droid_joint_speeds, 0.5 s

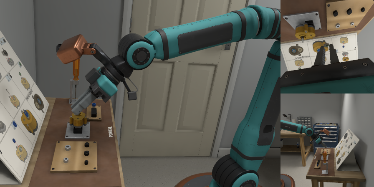R joints -6 -12 117 -2 32 3, 676 65 105, 68 6 -73, -8 100 0, 14. Camera 691 760 433, -24 -90 -36, -97 22 11

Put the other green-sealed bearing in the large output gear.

[0.16, -0.02, 0.07, 0.08, -0.05, -0.11, 1.00]
